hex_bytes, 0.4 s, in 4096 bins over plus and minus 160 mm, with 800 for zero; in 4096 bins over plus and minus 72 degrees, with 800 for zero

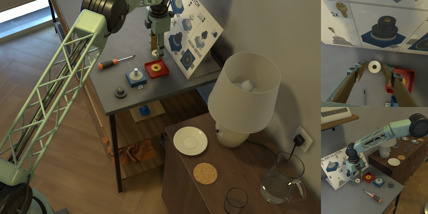R 29 1240 1354, 0 100 0, 39 0 -92, 66. Camera 1266, 3 78 62, 100 -4 0

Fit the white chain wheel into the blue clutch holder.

7FF800805800800800C21
